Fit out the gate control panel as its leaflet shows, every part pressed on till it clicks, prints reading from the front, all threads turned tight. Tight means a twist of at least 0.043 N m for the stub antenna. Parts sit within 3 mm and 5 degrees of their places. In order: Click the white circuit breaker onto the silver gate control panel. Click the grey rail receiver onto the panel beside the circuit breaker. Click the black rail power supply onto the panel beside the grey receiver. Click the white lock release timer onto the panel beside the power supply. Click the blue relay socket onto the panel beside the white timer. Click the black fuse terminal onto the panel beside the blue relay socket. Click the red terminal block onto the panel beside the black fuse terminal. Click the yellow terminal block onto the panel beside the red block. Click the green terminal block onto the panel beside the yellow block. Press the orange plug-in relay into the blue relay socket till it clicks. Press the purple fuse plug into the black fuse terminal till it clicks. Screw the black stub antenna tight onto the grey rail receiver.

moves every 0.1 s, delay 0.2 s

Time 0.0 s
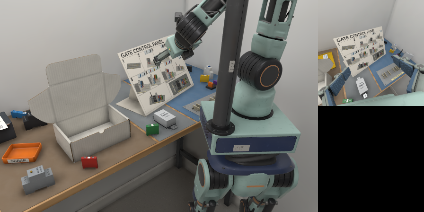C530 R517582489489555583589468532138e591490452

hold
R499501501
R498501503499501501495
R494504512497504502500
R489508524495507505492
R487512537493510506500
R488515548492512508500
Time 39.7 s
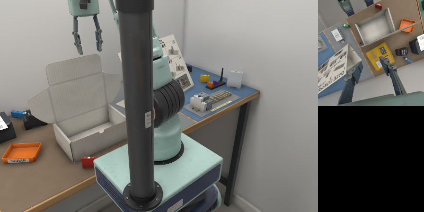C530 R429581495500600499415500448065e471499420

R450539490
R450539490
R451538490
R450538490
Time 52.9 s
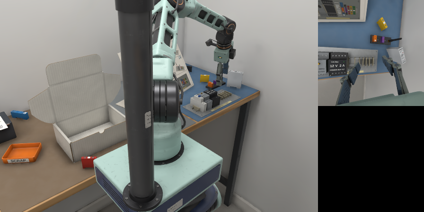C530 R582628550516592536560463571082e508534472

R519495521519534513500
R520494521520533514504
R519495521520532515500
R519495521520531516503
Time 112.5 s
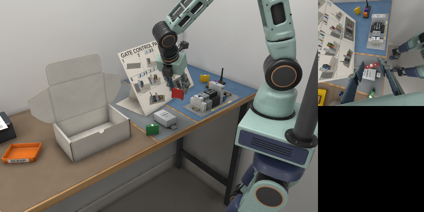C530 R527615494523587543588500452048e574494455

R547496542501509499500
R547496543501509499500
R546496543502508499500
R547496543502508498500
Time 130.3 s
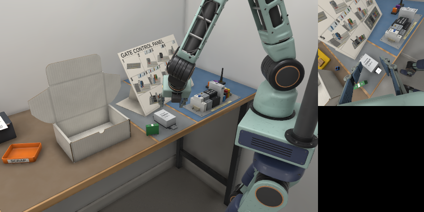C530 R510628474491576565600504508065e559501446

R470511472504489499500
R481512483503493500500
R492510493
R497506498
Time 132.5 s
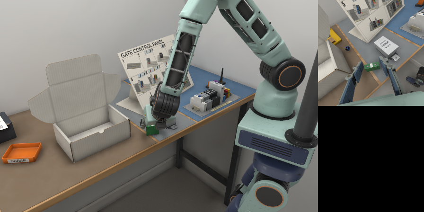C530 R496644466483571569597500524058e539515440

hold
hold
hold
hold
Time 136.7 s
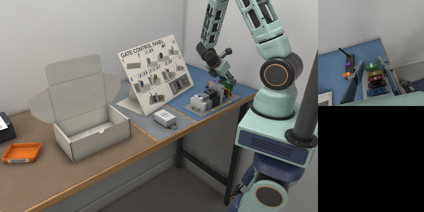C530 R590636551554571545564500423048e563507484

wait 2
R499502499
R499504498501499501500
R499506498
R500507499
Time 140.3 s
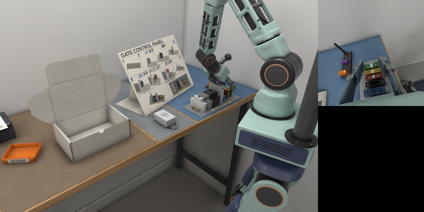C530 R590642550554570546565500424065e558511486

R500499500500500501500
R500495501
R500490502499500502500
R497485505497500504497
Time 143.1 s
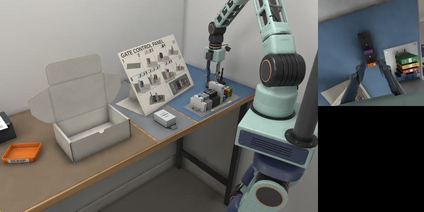C530 R573647575500600500564500423042e595518513

hold
R500500500500500500475
hold
hold
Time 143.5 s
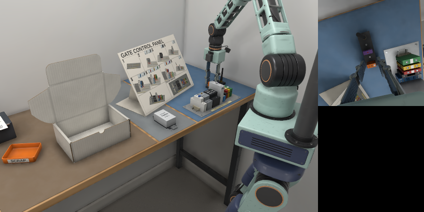C530 R573647575500600500564500423040e595518513

hold
hold
hold
hold
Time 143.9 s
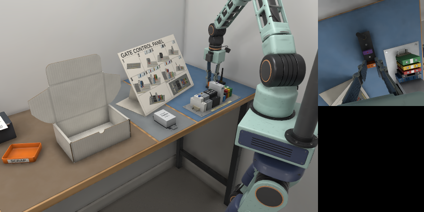C530 R573647575500600500564500423028e595518513

hold
R500499500
R500498500
R500493499
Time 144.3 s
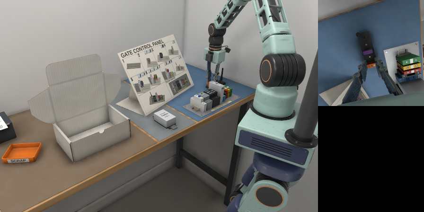C530 R573647575500600500564500423027e595518513

R500487497
R501478490
R503470482
R504467471
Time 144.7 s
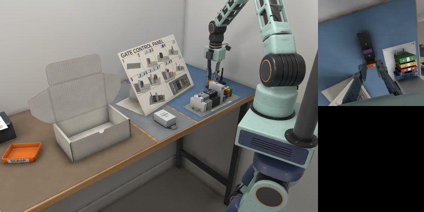C530 R573642573500600500564500423027e595514509

R505471461
R507481453
R507493450
R506504456
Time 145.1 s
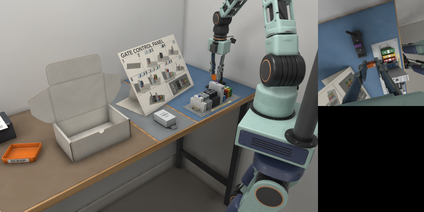C530 R575630557500600501564501423027e598502493

R505511466
R503514479
R501511491
R500508497
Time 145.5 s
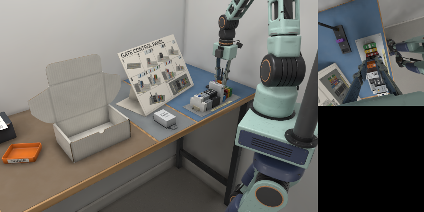C530 R578633542500600501564501423027e598498486

hold
R501501500
hold
hold
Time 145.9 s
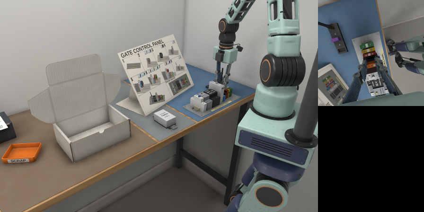C530 R578635541500600500564500423027e598499487

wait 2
R498502499
R497504499
R497505498
R498505498499500500500
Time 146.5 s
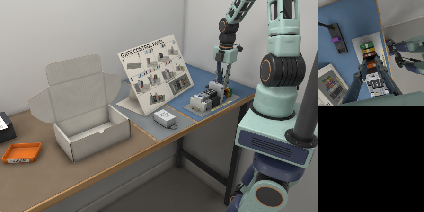C530 R578636541500600500564500423027e598499487

R499506499
R499507500
R499508500
R500508500
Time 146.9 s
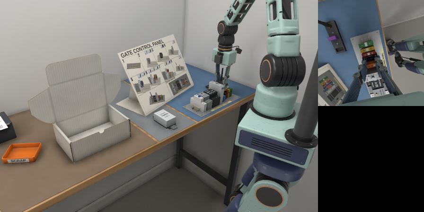C530 R577638540500600499564499423027e597500490

R500508500
R500510500
R500513500
R500515500500500500500
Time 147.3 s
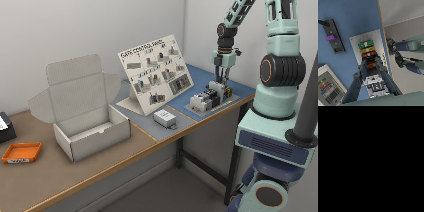C530 R577640540500600499564500423027e597501491

hold
hold
R500511500
R500506500
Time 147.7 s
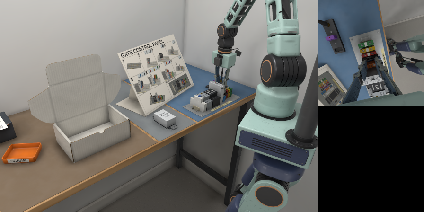C530 R577640540500600500564500423027e597501491

R500503500
R500501501
hold
hold
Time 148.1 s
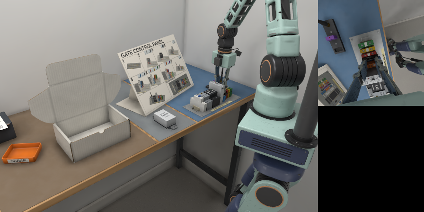C530 R577640540500600500564500423027e597501490

R500500501
R500499500
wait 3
R500499500500500500516
hold
hold
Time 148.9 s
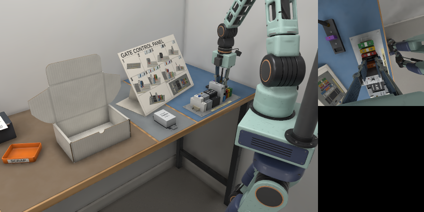C530 R577640540500600500564500423027e597501490

hold
hold
R500500500
hold
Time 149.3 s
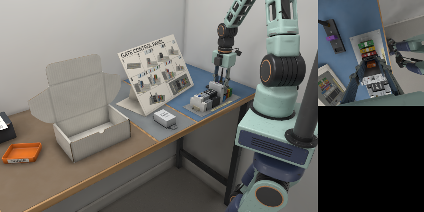C530 R577640540500600500564500423044e597501490

R500499500
R500494501
R500487502
R501479508
R503473519
R505474533500500500504
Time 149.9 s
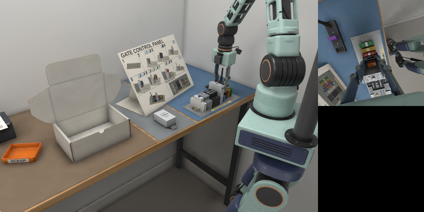C530 R577636541500600500564500423044e598499487

R505481548
R506492556499500499507
R507504560
R506515554
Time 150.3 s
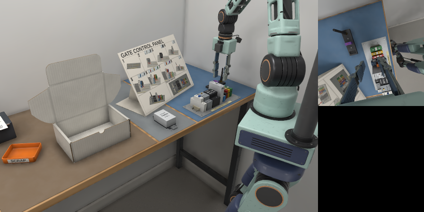C530 R578626557500600500565500424050e599503494

R505523544
R504525530502500500500
R502523516
R501516506
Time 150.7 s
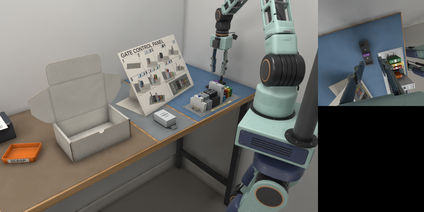C530 R580633579500600498565498424051e599515511

R500508502
hold
hold
hold
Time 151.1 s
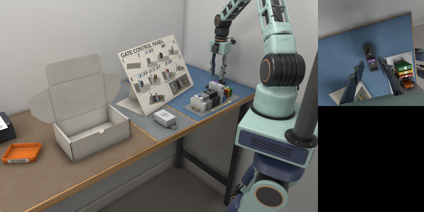C530 R581639582500600500565499424051e599518513

hold
R499503500
R499507500500500500494
R500514500
R500518500500499501492
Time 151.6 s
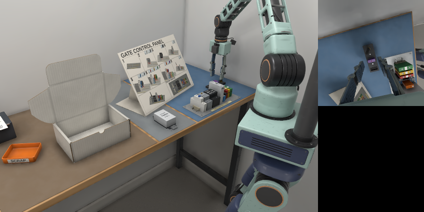C530 R581640582500600500565500424051e599518513

R499515500
R499509499500500500500
hold
R500501500
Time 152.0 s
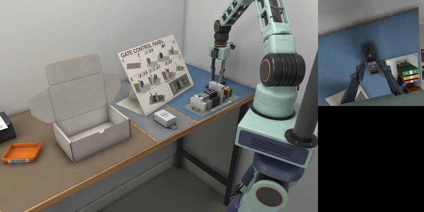C530 R580646582500600500565500424042e599521516

hold
R500500500500500500477
hold
hold
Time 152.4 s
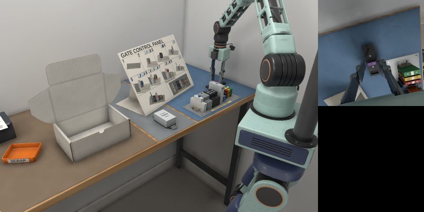C530 R580647582500600500565500424041e598521516

hold
hold
hold
hold
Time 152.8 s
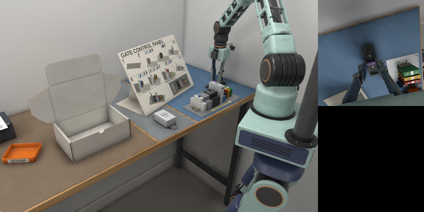C530 R580646581500600500565500424029e598521516

hold
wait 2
R500499501
R500497500
R500492499
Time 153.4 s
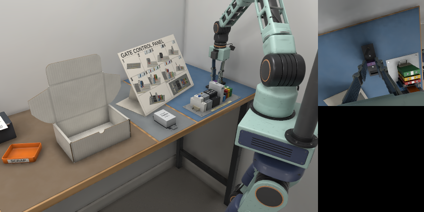C530 R581646582500600500565500424028e598521516

R500485496
R500476488
R500469478
R500468466
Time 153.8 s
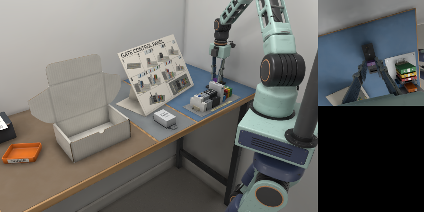C530 R580640579500600500565500424028e599517512

R499473456
R499482449
R499493446
R499502451
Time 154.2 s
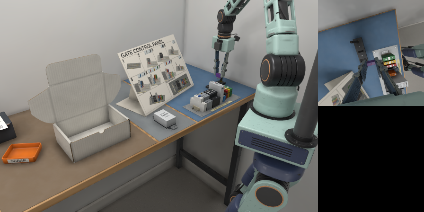C530 R580629562500600501565501424028e600503495

R499508460499501500500
R499511475
R499511488
R500508497
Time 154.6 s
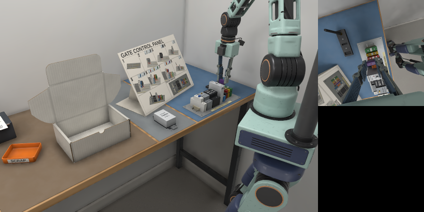C530 R580631544500600501564501423028e599498485

hold
R500501500
hold
hold
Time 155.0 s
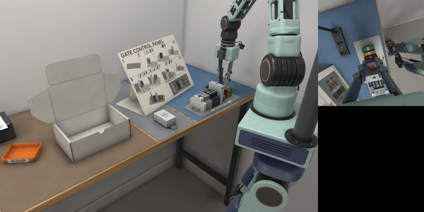C530 R580633543500600500564500423028e599499486

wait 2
R499504499
R498507498
R498509499500499501500
R499509500
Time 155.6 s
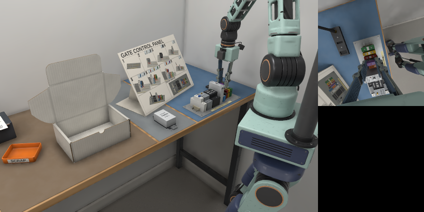C530 R580635543500600500564500423028e599499487

R500509500
R500508500
R500510499
R500514500
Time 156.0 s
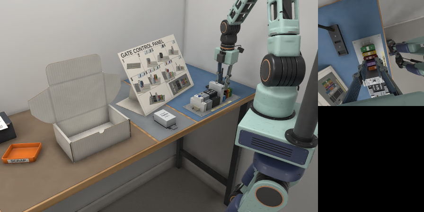C530 R580637543499600500565501424028e599500490

R500517500
R499519500
R499515500
R499515500499500501500
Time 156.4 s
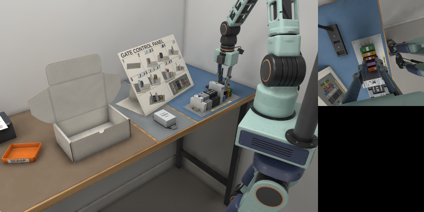C530 R580639543500600500565500424028e598501491

R500511500
R500507500
R500504500
R500502500
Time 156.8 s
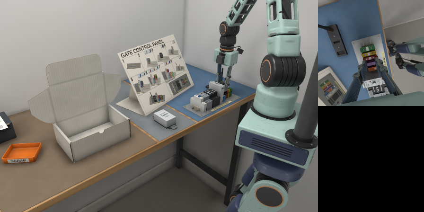C530 R580639543500600500565500424028e598501491

hold
hold
R499501500
R500500500
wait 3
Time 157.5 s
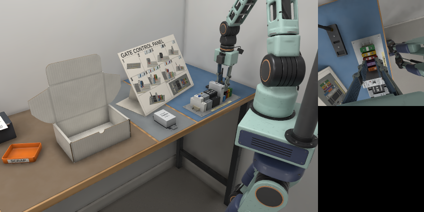C530 R580639543500600500565500424028e599501490

R499500500500500500516
hold
hold
R500500500
hold
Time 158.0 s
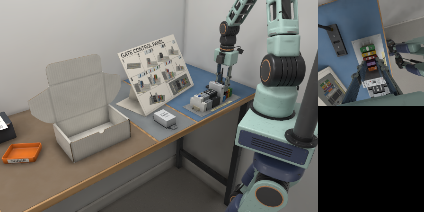C530 R580639543500600500565500424045e598501490

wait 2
R500499500
R501496501500501500500
R501491503500502500500
R502487512500506500500
